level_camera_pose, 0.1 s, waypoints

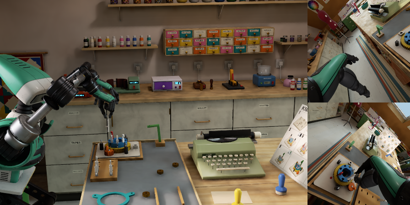R -230 497 1832, 0 100 0, 100 0 9, 0, tips 15 36 124, 16 56 126, 6 45 63, -10 43 56, -22 42 51. L -274 502 2130, 0 100 -1, -100 0 -8, 96, tips 15 12 123, 21 -106 124, 4 -106 125, -13 -107 122, -28 -104 102. Base. Camera 701, 0 23 97, 100 2 0
R442624708500600500600500509000t500500500i500500500m500500500r500500500l500500500 L432625782500600499400500492096t500500500i500500500m500500500r500500500l500500500 B500500500

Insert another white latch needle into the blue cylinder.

R442632710500600500600500507000t502514495i502486494m500499501l501499501 L432625782500600500400500492096
